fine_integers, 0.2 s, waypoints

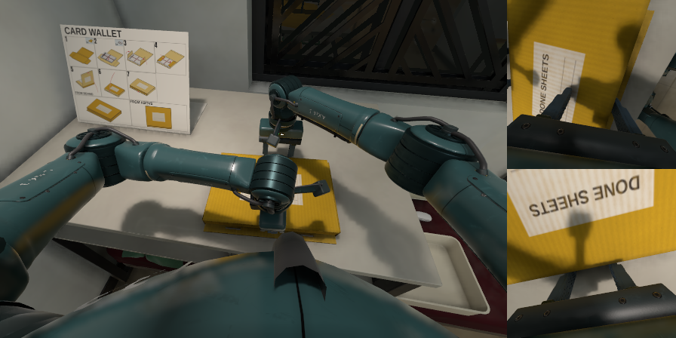R 561 8 17, -1 0 -100, -5 100 0, 59. L 364 2 34, 29 -4 -96, -96 -5 -29, 71. Base. Head 9 49. Camera 106 11 486, 64 10 -76, 15 -99 0
56069,754,1718,797,-31257,-45,5934,36399,246,3367,-21266,20382,-3546,7109,0,0,0,1492,8617

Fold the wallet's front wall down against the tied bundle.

55834,1175,1817,938,-31429,-68,5942,36735,396,3035,-21063,19984,-3989,6732,2,9,4,1492,8617
